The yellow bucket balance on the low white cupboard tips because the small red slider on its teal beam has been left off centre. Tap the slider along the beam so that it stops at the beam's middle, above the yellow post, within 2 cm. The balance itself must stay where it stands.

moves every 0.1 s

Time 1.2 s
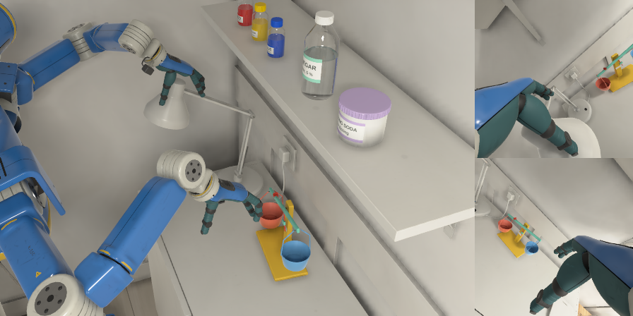C538 R495714471500600500591500541096t515488623i521606624m504606625e426693397 L461703585500600500409500459096t515512623i521394624m504394625e384684633

R498498500 L498499501
Rt507504501i500503499m500501500
Rt537527501i501509496m500509499
Rt557557487i503525486m500522495
Rt549581466i505530479m500538483 L499498500
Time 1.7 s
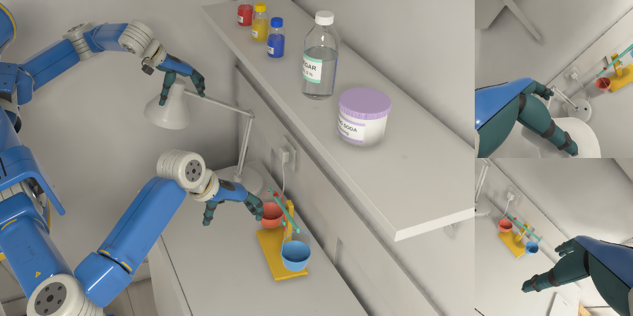C538 R495714471500600500591500541088t553513623i522616620m504617624e426693397 L461704585500600500409500459096t515512623i521394624m504394625e384684633

Rt509586453i504527478m500535479
Rt486560464
Rt481532479i501505494
Rt492510492i499500500m500500499
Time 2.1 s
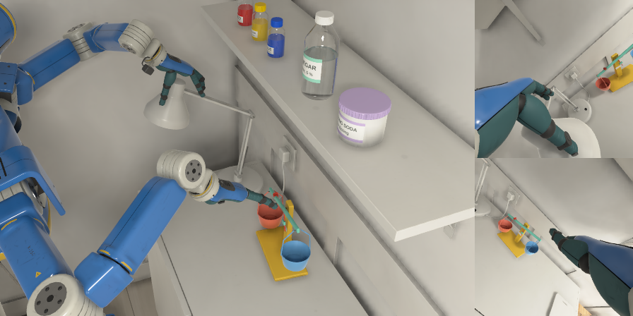C538 R495714471500600500591500541031t563599577i526639603m504652604e426693397 L461703585500600500409500459096t515512623i521394624m504394625e384683633

Rt495494505i493478517m500474518
Rt491478513i490444525m500427518
Rt481464512i494423518m501402483
Rt470457501i498439505m502425453
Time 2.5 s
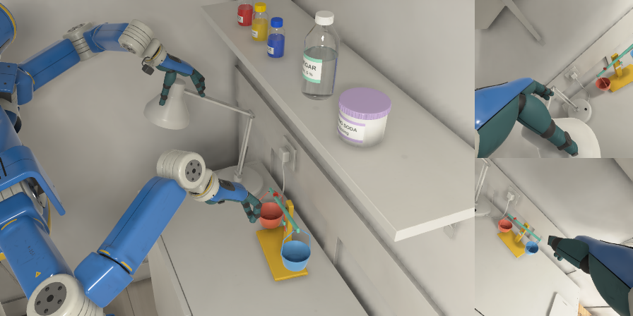C538 R495714471500600500591500541000t550581587i516585629m505576620e426693397 L461703585500600500409500459096t515512623i521394624m504394625e384683633

Rt472464495i501469498m501468456
Rt481478494i500491498
Rt493491497i500497499m501499494
Rt496497497i500497499
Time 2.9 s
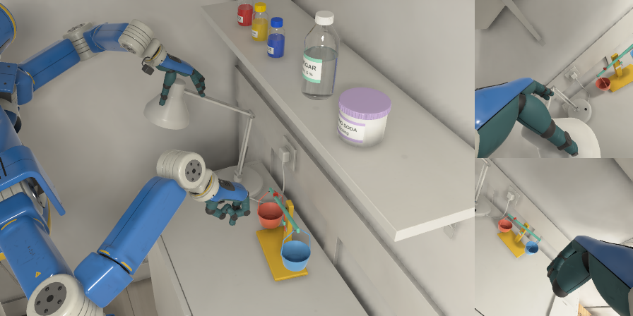C538 R495714471500600500591500541000t523547583i517554626m506544576e426693397 L461703585500600500409500459096t515512623i521394624m504394625e384683633

R501501506t498498498i500495499
R504505515
R508509526
R510512536
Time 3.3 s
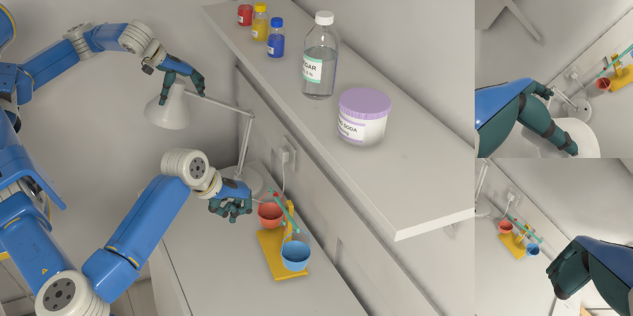C538 R496716474500600500591500541000t521544580i517548625m506544575e430693400 L461703585500600500409500459096t515512623i521394624m504394625e384683633

R513514544
R515515549
R517515553e539528545
R516514553 L498499501
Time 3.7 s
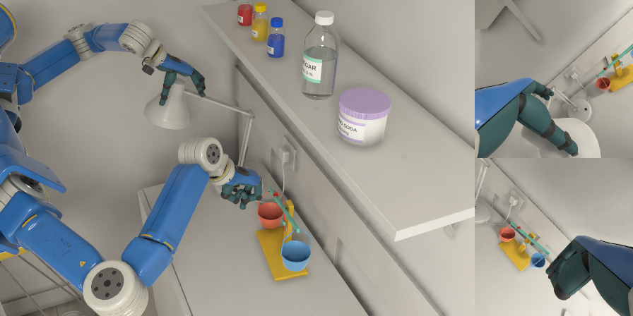C538 R503723495499600500591501541000t521544580i517547624m506544575e446702415 L461703585500600500409500459096t515512623i521394624m504394625e384683633

R516515553
R516514552
R516515553
R516516552
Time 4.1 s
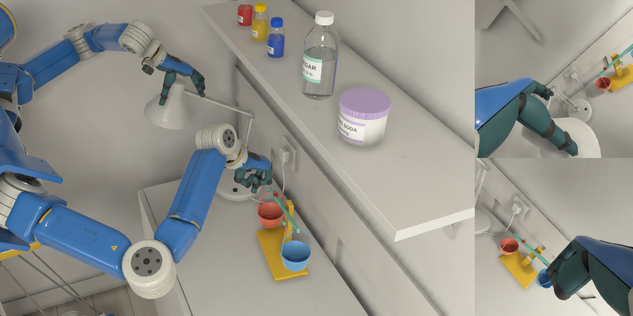C538 R510730517499600500591501541000t521544580i517547624m506544575e457708434 L461703585500600500409500459096t515512623i521394624m504394625e384683633

R516518552
R516519550e511511549
R516522549e507512549
R516526547
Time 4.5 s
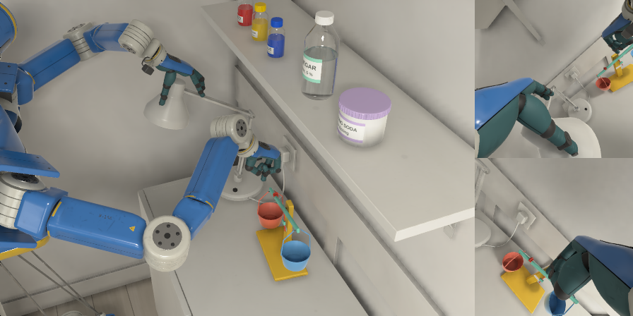C538 R517738538499600499591501541000t521544580i517547624m506544575e461712455 L461704586500600500409500459096t515512623i521394624m504394625e384683633

R514528542
R512528535
R509525526
R506522517
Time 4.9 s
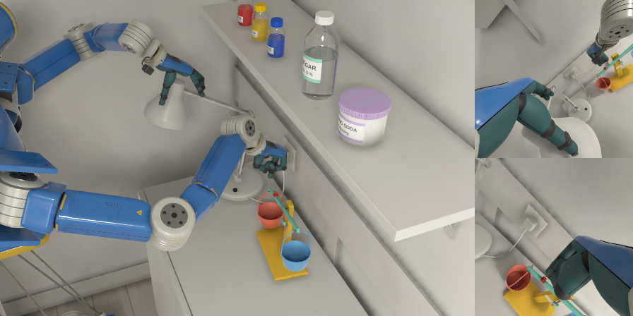C538 R523750554499600499591501541000t521544580i517547624m506544575e461714470 L461704586500600500409500459096t515512623i521394624m504394625e384683633

R503514509
R501506503
hold
hold
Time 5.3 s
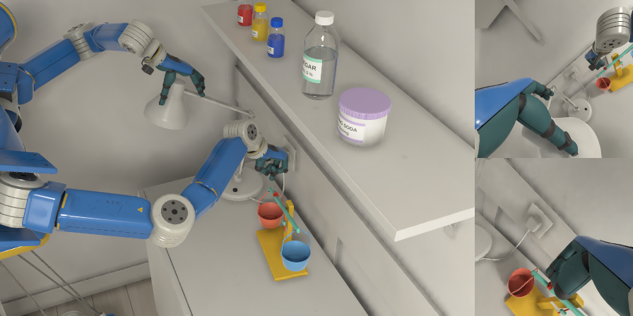C538 R524754557500600500591500541000t521544580i517547624m506544575e461715473 L461703586500600500409500459096t515512623i521394624m504394625e384683633

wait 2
R499498499
R498497498
hold
R499497499
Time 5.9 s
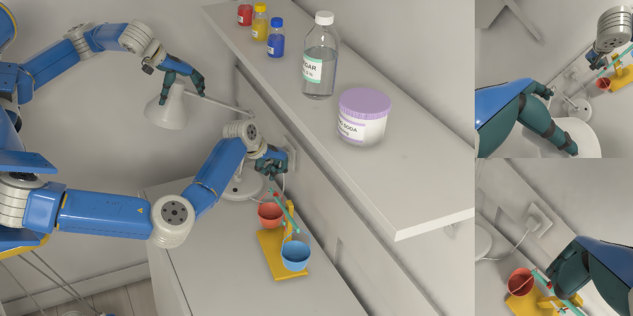C538 R524754556500600500591500541000t521544580i517547624m506544575e461715473 L461704586500600500409500459096t515512623i521394624m504394625e384683633

hold
hold
R501507497
R502515494
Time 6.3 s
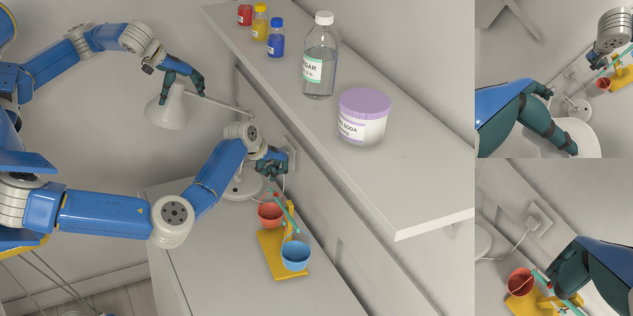C538 R524754556500600500591500541000t521544580i517547624m506544575e461716473 L461704586500600500409500459096t515512623i521394624m504394625e384683633

R502518492
R502514490
R505503477e499506485
R507494467e499504476
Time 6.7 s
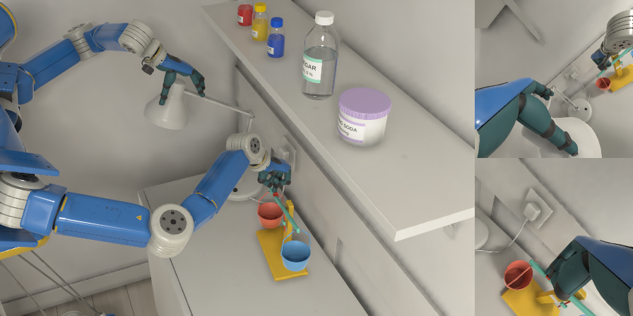C538 R526760549500600500591500541000t521544580i517547624m506544575e460719469 L461704586500600500409500459096t515512623i521394624m504394625e384683633

R503494481e500501487
R498499500
R501496493
R506492474
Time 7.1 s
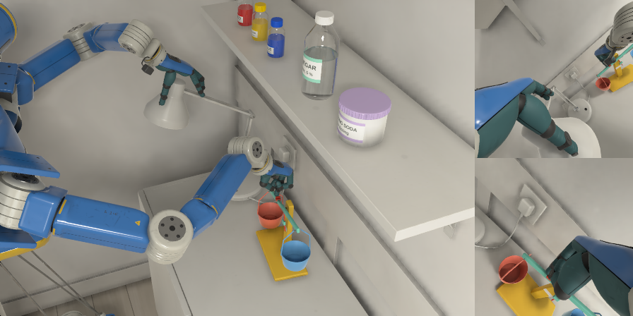C538 R527758544500600500591500541000t521544580i517547624m506544575e460719464 L461704586500600500409500459096t515512623i521394624m504394625e384683633

R504494480
R499498498
R501496490
R506491472
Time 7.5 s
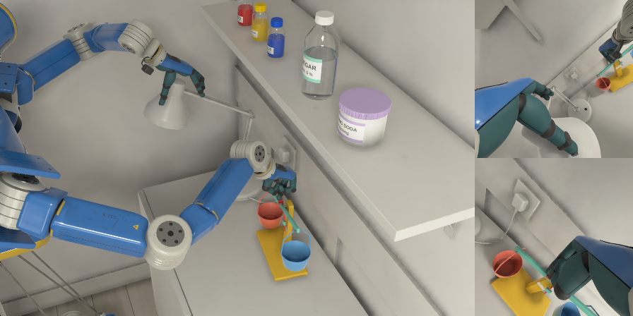C538 R529757537500600500591500541000t521544580i517547624m506544575e460718459 L461704586500600500409500459096t515512623i521394624m504394625e384683633

R504492480
R498496503
R495493514
R496488512e502499513
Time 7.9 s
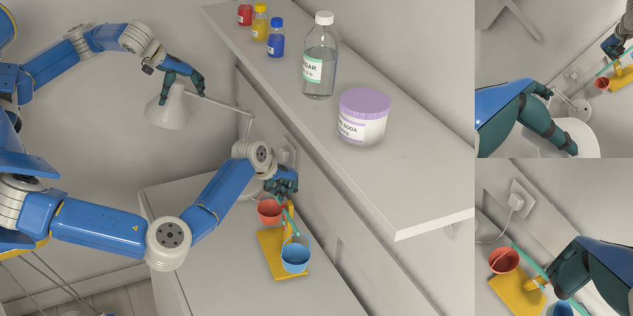C538 R529755537500600500591500541000t521544580i517547624m506544575e461716457 L461703585500600500409500459096t515512623i521394624m504394625e384683633

R497489507e501499508
hold
hold
hold
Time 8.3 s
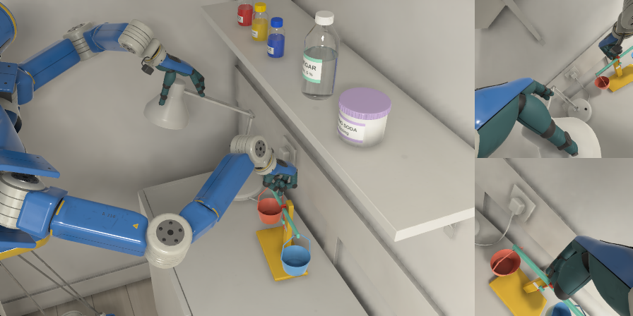C538 R529753539500600500591500541000t521544580i517547624m506544575e461716459 L461704586500600500409500459096t515512623i521394624m504394625e384683633

R496486498
R492473497
R484464493
R475464489
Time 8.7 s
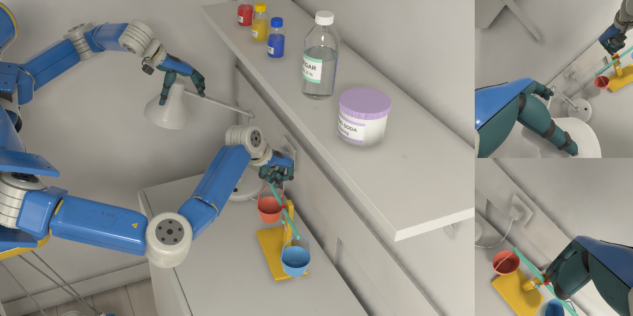C538 R524743537500600500591500541000t521544580i517547624m506544575e461713456 L461704586500600500409500459096t515512623i521394624m504394625e384683633

R468467485
R466472484e497495479
R469479486e496499482
R474486489
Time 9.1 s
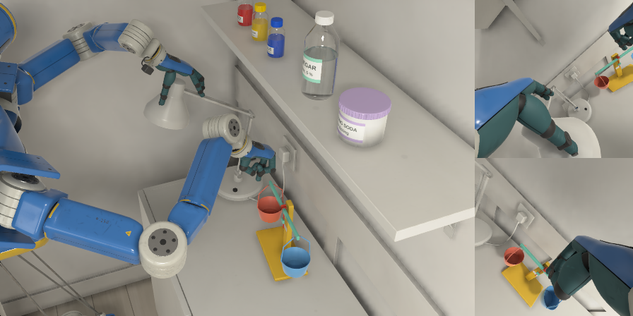C538 R513733531500600500591499541000t521544580i517547624m506544575e460710447 L461703585500600500409500459096t515512623i521394624m504394625e384683633

R484493493
hold
hold
hold
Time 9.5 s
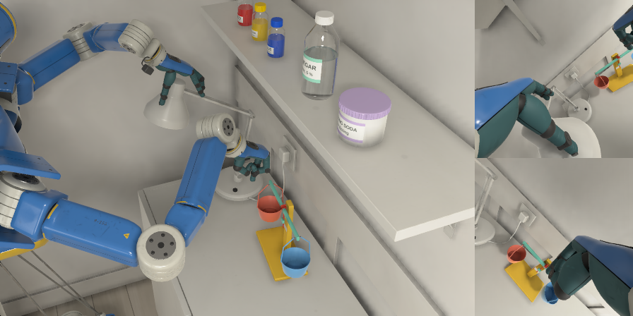C538 R509732530500600500591500541000t521544580i517547624m506544575e460710444 L461704586500600500409500459096t515512623i521394624m504394625e384683633

hold
hold
R499498501
hold
hold
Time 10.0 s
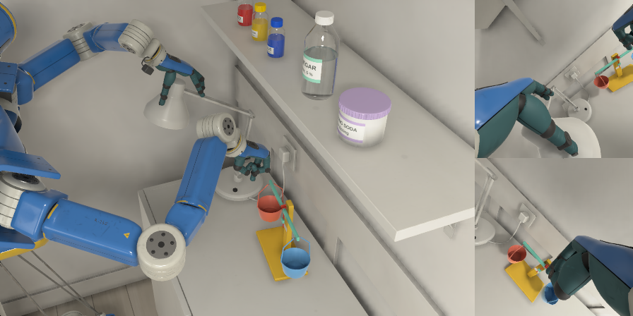C538 R509732530500600500591500541000t521544580i517547624m506544575e460710445 L461703586500600500409500459096t515512623i521394624m504394625e384683633

hold
hold
hold
hold
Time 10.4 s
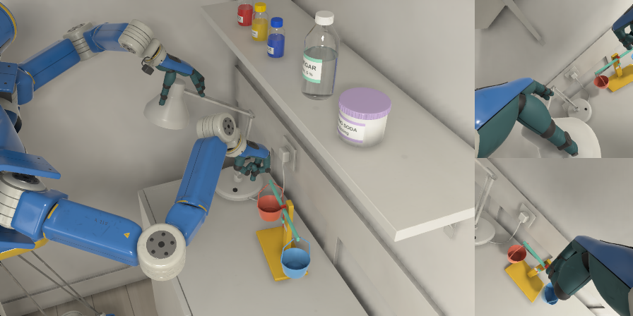C538 R509732530500600500591500541000t521544580i517547624m506544575e460710445 L461703586500600500409500459096t515512623i521394624m504394625e384683633

hold
hold
hold
hold
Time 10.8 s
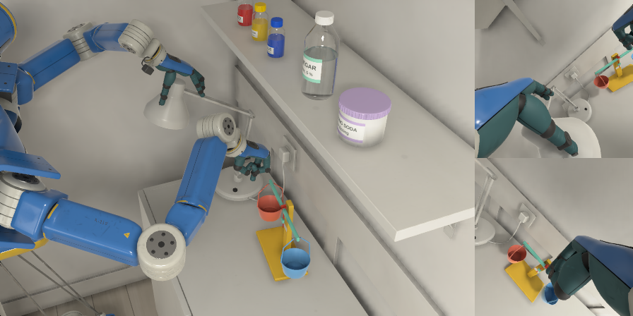C538 R509732530500600500591500541000t521544580i517547624m506544575e460710445 L461703586500600500409500459096t515512623i521394624m504394625e384683633

done
